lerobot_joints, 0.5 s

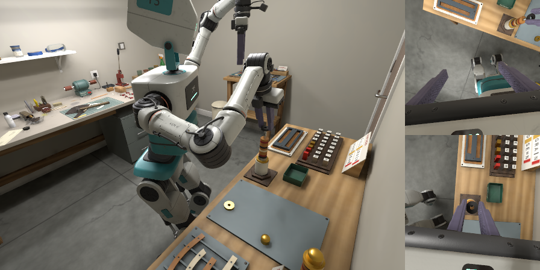R joints 88 39 -59 108 -86 98 10, 454 -99 240, 19 31 -93, 86 -50 0, 29. L joints 160 29 -117 86 148 -107 52, 337 161 439, 0 0 -100, 0 -100 0, 128. Torso joints 335. Base. Camera 389 -832 604, -22 85 -49, 97 22 -5
{"right_j1.pos": 88.4, "right_j2.pos": 38.8, "right_j3.pos": -59.2, "right_j4.pos": 108.0, "right_j5.pos": -85.5, "right_j6.pos": 97.6, "right_j7.pos": 10.0, "right_grip.pos": 22, "left_j1.pos": 160.1, "left_j2.pos": 28.8, "left_j3.pos": -117.1, "left_j4.pos": 86.5, "left_j5.pos": 147.8, "left_j6.pos": -107.3, "left_j7.pos": 51.8, "left_grip.pos": 100, "t1.pos": 335.2, "forward.pos": 0.0, "left.pos": 0.0, "turn_left.pos": 0.0}

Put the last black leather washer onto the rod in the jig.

{"right_j1.pos": 86.0, "right_j2.pos": 39.1, "right_j3.pos": -60.2, "right_j4.pos": 109.4, "right_j5.pos": -87.9, "right_j6.pos": 95.1, "right_j7.pos": 10.3, "right_grip.pos": 0, "left_j1.pos": 160.1, "left_j2.pos": 28.8, "left_j3.pos": -117.1, "left_j4.pos": 86.5, "left_j5.pos": 147.8, "left_j6.pos": -107.3, "left_j7.pos": 51.8, "left_grip.pos": 100, "t1.pos": 335.3, "forward.pos": -0.2, "left.pos": 0.0, "turn_left.pos": 0.0}
